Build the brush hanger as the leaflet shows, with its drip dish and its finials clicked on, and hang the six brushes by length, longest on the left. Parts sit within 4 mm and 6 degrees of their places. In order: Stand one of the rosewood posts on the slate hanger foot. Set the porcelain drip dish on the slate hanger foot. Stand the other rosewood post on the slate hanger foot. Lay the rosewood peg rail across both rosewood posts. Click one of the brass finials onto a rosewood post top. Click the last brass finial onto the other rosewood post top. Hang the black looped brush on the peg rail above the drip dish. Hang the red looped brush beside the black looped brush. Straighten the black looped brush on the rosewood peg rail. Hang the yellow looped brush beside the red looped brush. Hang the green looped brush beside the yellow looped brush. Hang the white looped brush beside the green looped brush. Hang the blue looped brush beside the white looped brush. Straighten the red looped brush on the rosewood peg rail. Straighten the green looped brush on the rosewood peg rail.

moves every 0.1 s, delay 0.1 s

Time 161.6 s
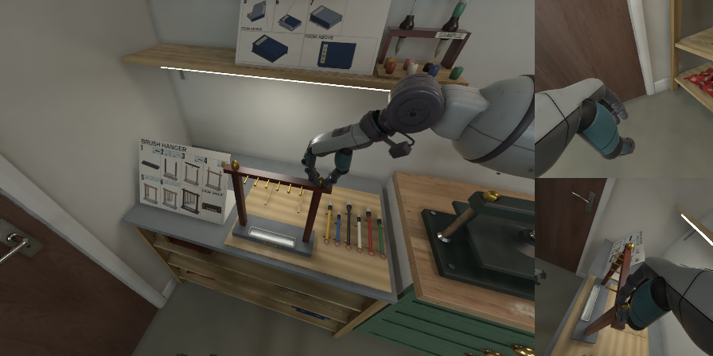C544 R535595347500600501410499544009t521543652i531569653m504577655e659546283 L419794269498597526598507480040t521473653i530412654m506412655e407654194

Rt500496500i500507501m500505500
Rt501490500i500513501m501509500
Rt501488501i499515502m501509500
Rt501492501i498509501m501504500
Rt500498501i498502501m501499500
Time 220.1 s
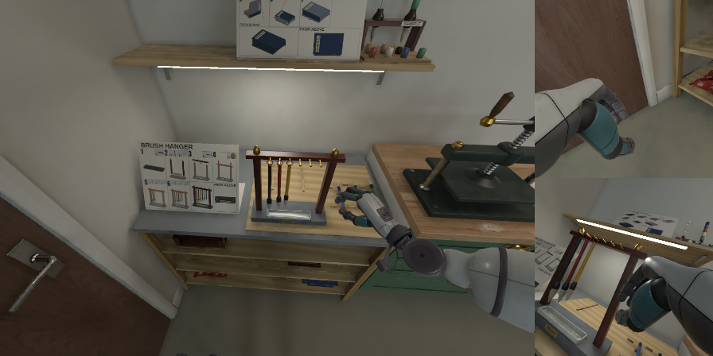C544 R567638361461571559472430566017t521539653i530577655m506577655e670570241 L419794269498597526598507480040t521473653i530412654m506412655e407653193

R533510521493485478500
R533510522492485479500
R533510523492485480500e498503509
R533511523492485481500e496513510
R534513523491485481500
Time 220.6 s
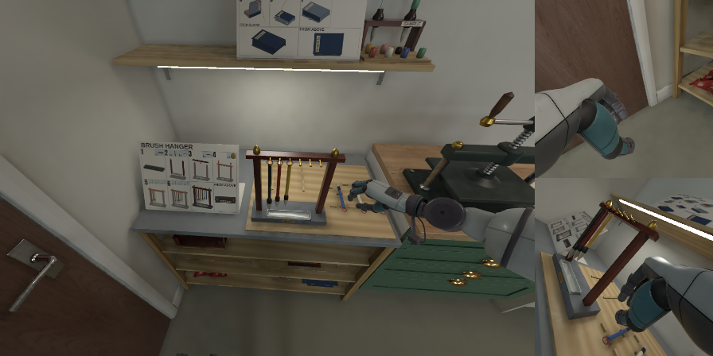C544 R584645372478589541433456559017t521539653i530577655m506577655e670569245 L419794270498597526598507480040t521473653i530412654m506412655e408654194

R534512525491485481500
R534510526491485482500
R534512526490485483500
R534513527490484483500
R534515528490483483500
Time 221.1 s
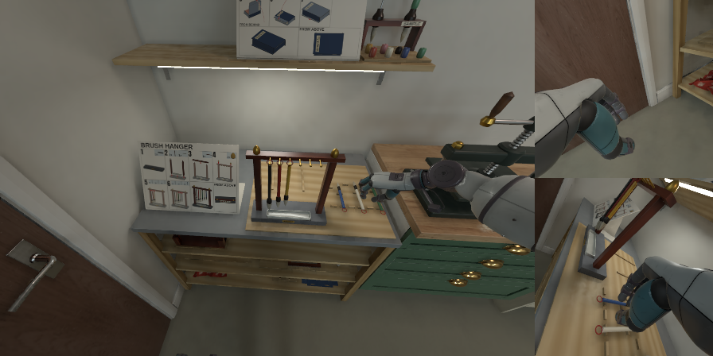C544 R602652384498597523410489541017t521539653i530577655m506577655e663581259 L419794269498597526598507480040t521473653i530412654m506412655e407653193

R535516529489483483500
R536517528488483484500
R533519526489484486500
R528521522490486488500
R518524514493491492500e477504534
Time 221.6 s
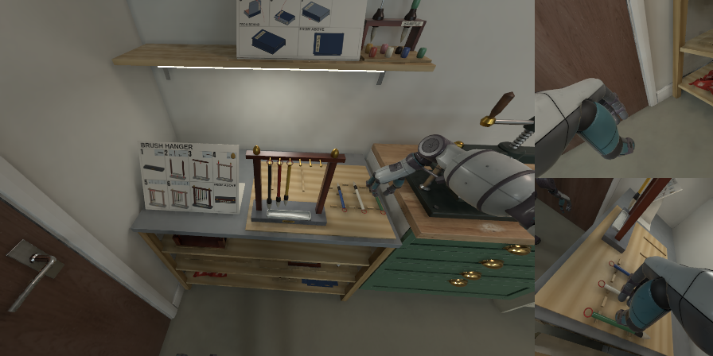C544 R621661397517598508402516512017t521539653i530577655m506577655e648589284 L419794269498597526598507480040t521473653i530412654m506412655e407653193

R509525506496496495500
R504517501
R501507500
hold
hold
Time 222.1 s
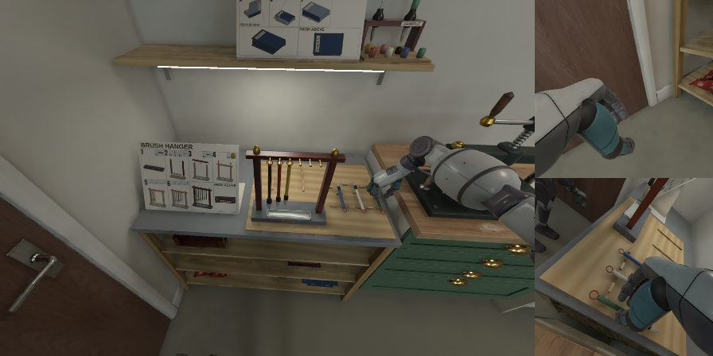C544 R623668399521598506402521508017t521539653i530577655m506577655e644590289 L419794270498597526598507480040t521473653i530412654m506412655e407654194

hold
R500501500500499500500
R500505501
R500514502500499500500
R500520502500499500500
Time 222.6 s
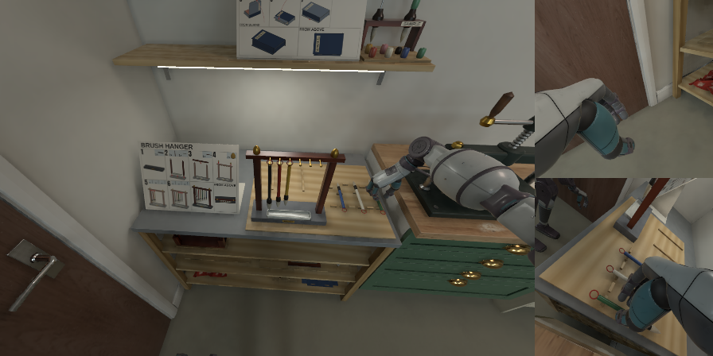C544 R623670399521598506402521507017t521539653i530577655m506577655e643591290 L419794270498597526598507480040t521473653i530412654m506412655e407654194

R500520501
R501514501
R500507500
hold
Rt500501500i500498500m500498500
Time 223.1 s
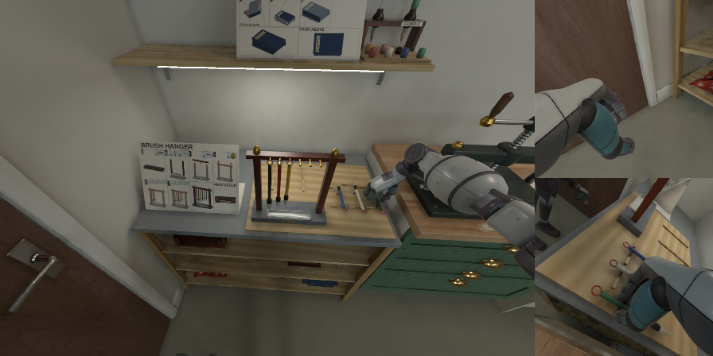C544 R623676400521598506402520506017t521539653i530577655m506577655e641594291 L419794269498597526598507480040t521473653i530412654m506412655e408654194

Rt500504500i500495500m500494500
Ri500495500
Rt500504500i500494500m500494500
Rt500499500i500494500m500500499
Rt500503499i500498499m500498499
Rt501509497i500496497m500497498
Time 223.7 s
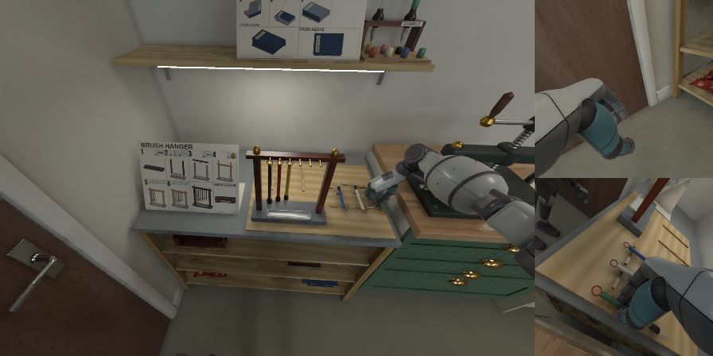C544 R623676399521598506402521506011t521540654i530571655m506572655e641594291 L419794269498597526598507480040t521473653i530412654m506412655e408654194

Rt501516495i499493496m500495498
hold
Rt501513496
hold
Rm501495498
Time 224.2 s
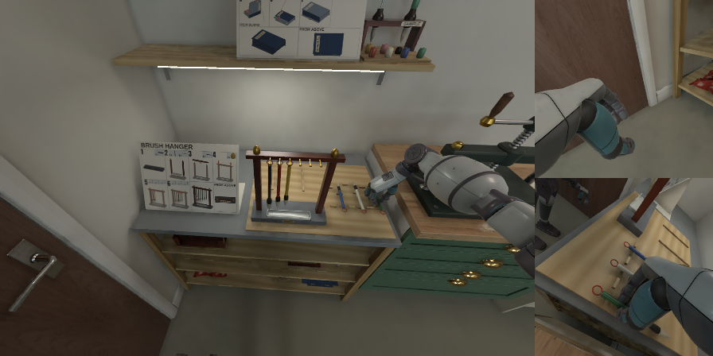C544 R623676399521598506402521506008t521543652i529571654m506571654e641594291 L419794269498597526598507480040t521473653i530412654m506412655e407654193

hold
R500498500
R499487499500501501500
R498475497501503502500
R489471488503510505500
R479475477506517508500e533488456
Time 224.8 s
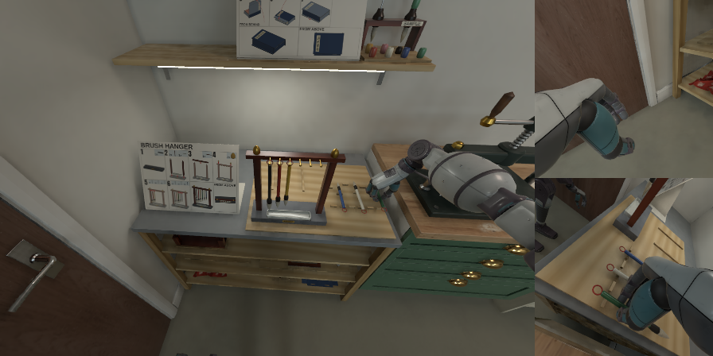C544 R622668397519598507402518513008t521543652i529571654m506571654e646591286 L419794269498597526598507480040t521473653i530412654m506412655e408654193

R471480469507521512500
R469482469508522515500
R468488471508522517500
R468490474508522518500
R469490475508521519500
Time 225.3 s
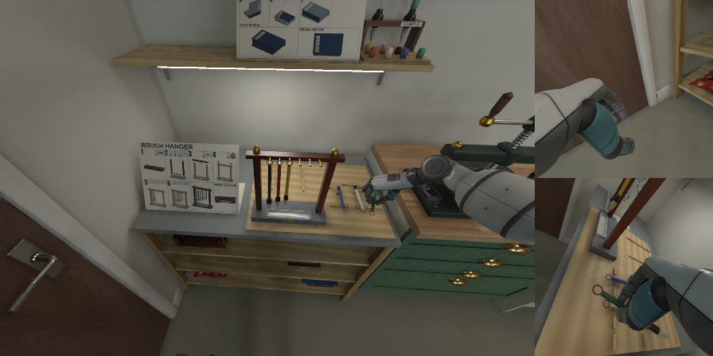C544 R605660383499599516414491550008t521544652i529571654m506571654e662584260 L419794269498597526598507480040t521473653i530412654m506412655e407654194

R470490476507520520500
R471491478507520520500
R471492480507519520500e511483474
R471492481507519521500
R471492482507519521500
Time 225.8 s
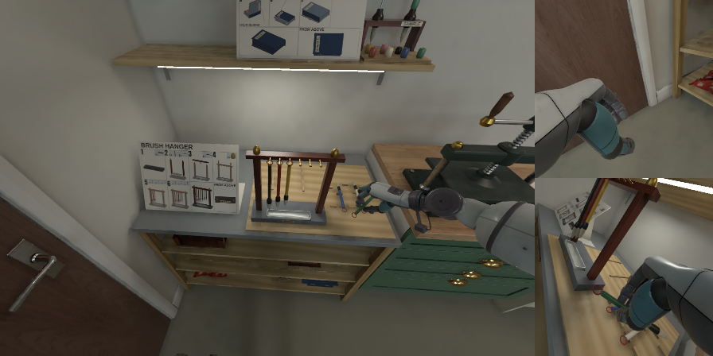C544 R589655372474591531444459572008t521544652i529571654m506571654e669574245 L419794269498597526598507480040t521473653i530412654m506412655e407653193

R470490484507519521500
R468490484507519521500
R467491484506519522500e496521485
R468491485506518522500e493530485
R468490485506518522500
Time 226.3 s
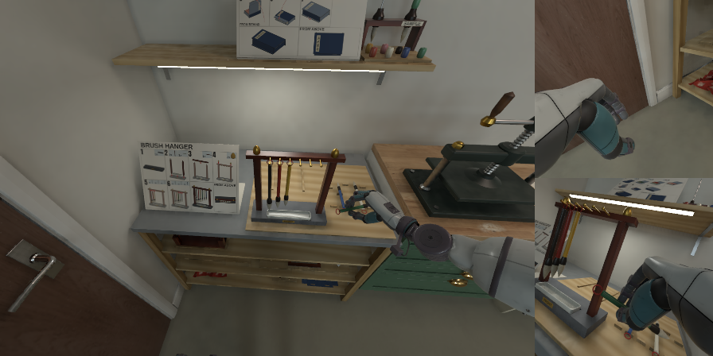C544 R573648365456573552490439578008t521544652i529571654m506571654e668579238 L419794269498597526598507480040t521473653i530412654m506412655e407653193

R467489486506519523500
R466487487506519523500
R465487488506519523500m500494497
R464485490505519524500
R464485490505519524500
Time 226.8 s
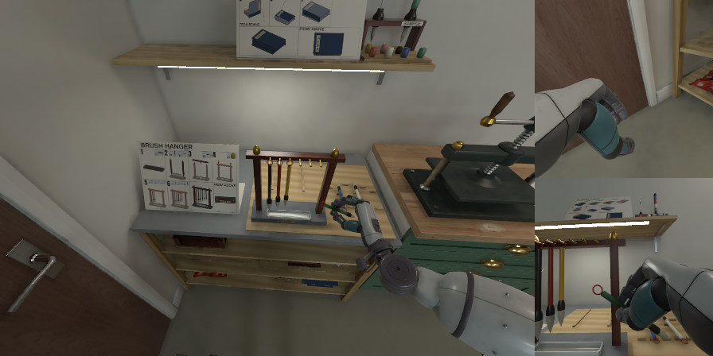C544 R556640359451548573540439568007t521543652i529571654m506571654e657605231 L419794269498597526598507480040t521473653i530412654m506412655e407653193

R463483492505518524500
R462482493504518524500
R463480495504518523500
R464480496504517523500
R465479499504517523500e422556501
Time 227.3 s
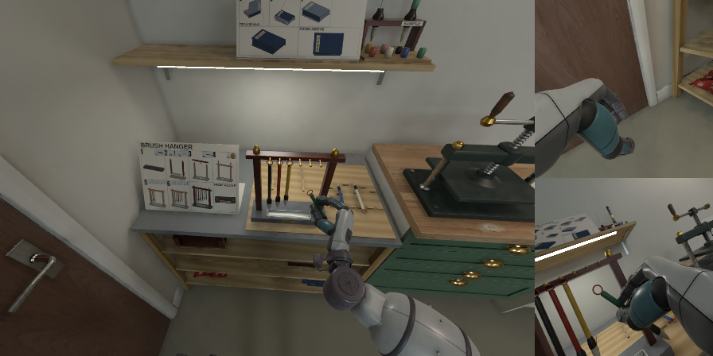C544 R537628355463521590583464543007t521543652i529571654m506571654e627640226 L419794269498597526598507480040t521473653i530412654m506412655e407653193

R467479503503517523500e417550506
R470481508503517522500e413543510
R474485512502517522500e412536513
R482488517502515518500e425524518
R491494522501512513500e445514520
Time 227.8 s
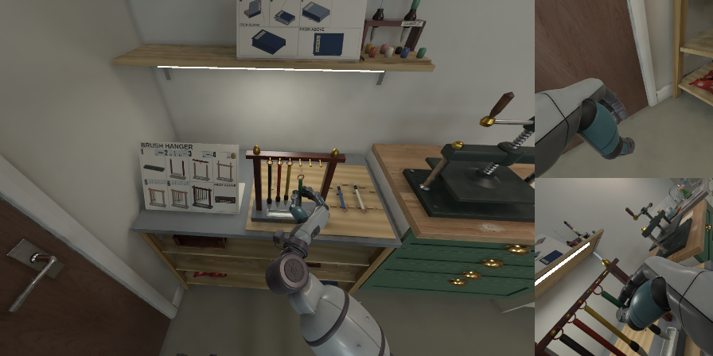C544 R526620360483508598598495518007t521543652i529571654m506571654e585660231 L419794269498597526598507480040t521473653i530412654m506412655e408653193

R497498517501507507500e469506515
R500499508500503503500e488502507
hold
hold
R500500501501504499500
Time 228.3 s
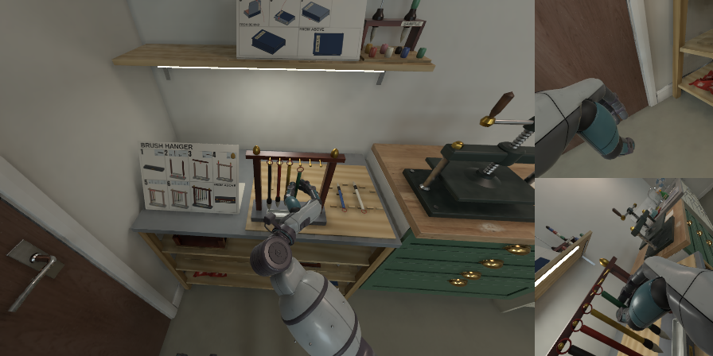C544 R525620365489507599599501511007t521543652i529571654m506571654e577662235 L419794269498597526598507480040t521473653i530412654m506412655e407654194

R500500503502507497500
R500500505502509496500e488501513
R500500505502509496500e493499518
R501499507502507497500e497498521
R501499510501505498500e500497520
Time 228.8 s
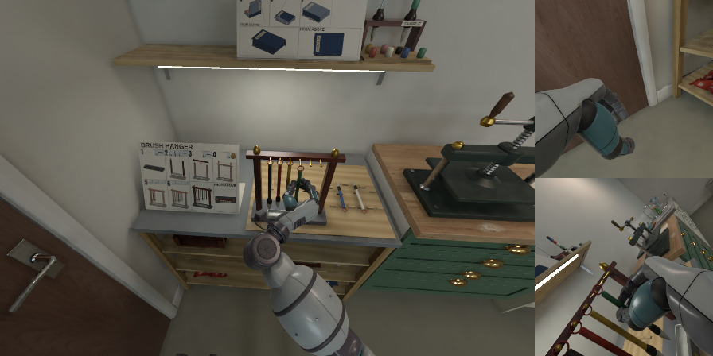C544 R526619367503504600600496497007t521543652i529571654m506571654e572662241 L419794269498597526598507480040t521473653i530412654m506412655e407654193

R501500513e500498517
R501500514e499498513
R500504511
R500503508
hold
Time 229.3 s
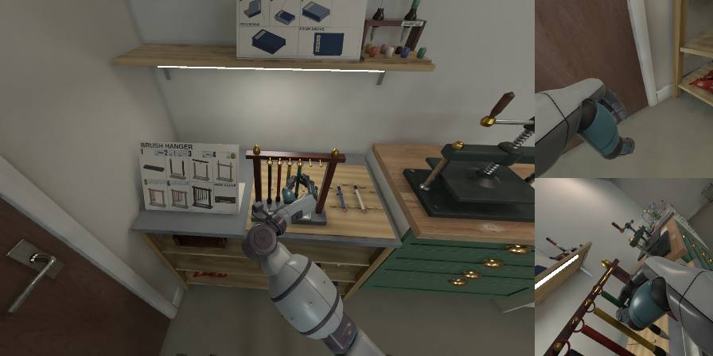C544 R526620373505504600600495495007t521543652i529571654m506571654e572661247 L419794269498597526598507480040t521473653i530412654m506412655e407653193

R501501501
hold
hold
R501501501500496500500
R502502503500493500500t501509498i500494499m500495498
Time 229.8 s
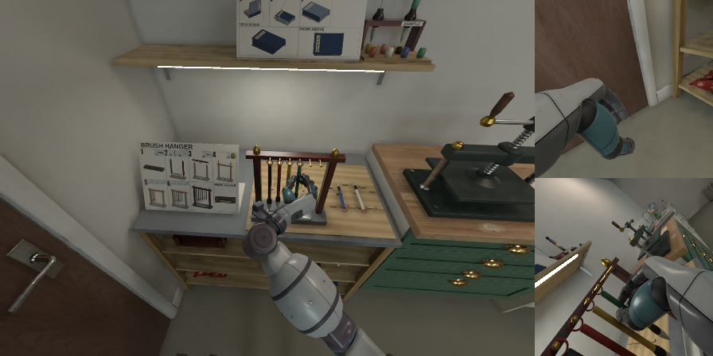C544 R527620373503504600600495497007t521543652i529571654m506571654e573660247 L419794269498597526598507480040t521473653i530412654m506412655e408653193

R503502502t500503499i500498499m500498499
R502501500500498500500t500499500i500500499m500501500
hold
Ri500501500m500501500
Rt500499500i500501501m500501500
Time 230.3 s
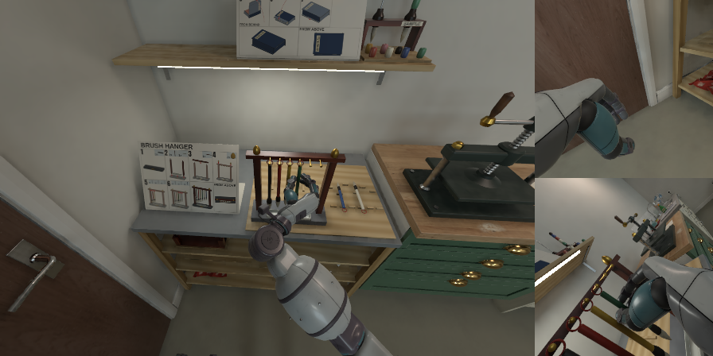C544 R527621374498504600600495502011t521542653i529573654m506572654e577660246 L419794269498597526598507480040t521473653i530412654m506412655e407653193

Ri500502501m500502500
Ri500501500m500501500
Rm500502500
Ri500501500m500503500
Ri500502500
Rt500499500
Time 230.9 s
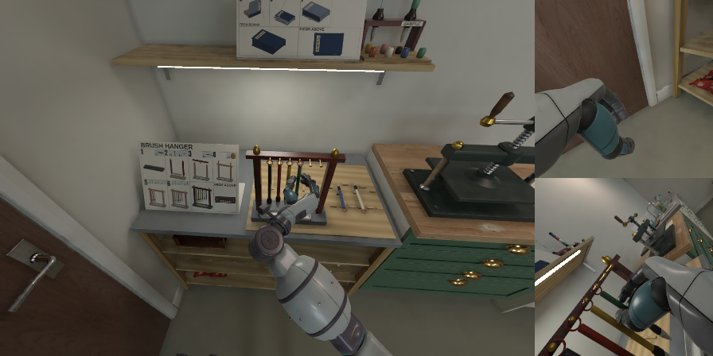C544 R527621374498504600600495502014t521541653i529575654m506575654e577660246 L419794269498597526598507480040t521473653i530412654m506412655e407653193

hold
R500500498
R499500487
R499500476500499499500
R503500472498492493500e534495479
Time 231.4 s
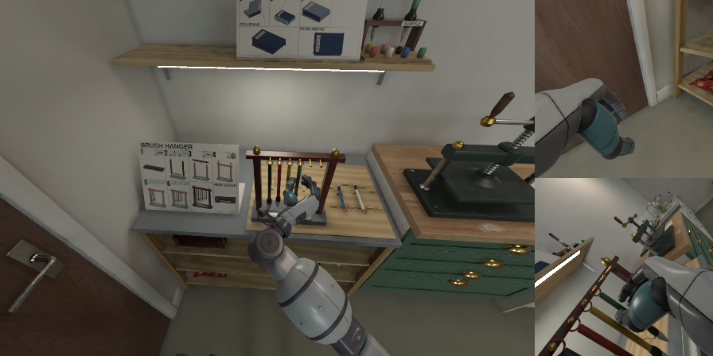C544 R527621368498504600600495502016t521540653i529576654m506576654e578660242 L419794269498597526598507480040t521473653i530412654m506412655e407653193

R509499476497485485500t500499500i500501500m500501500e563485481
R518501483495481480500e581474485
R524502490494480480500e585466486
R527504495493480480500e581460486
R528505497493481481500
